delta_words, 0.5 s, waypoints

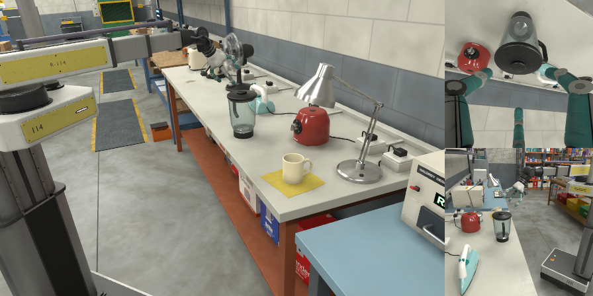R 8 372 1507, 50 80 34, -25 -25 94, 99, tips 0 -58 146, 50 29 147, -50 29 146. Camera 1590, -3 44 90, 100 7 0

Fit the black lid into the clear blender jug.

R left 19 up 38 near 14 tipaway 7 tipright 11 open 1t500500500i501500500m500500500
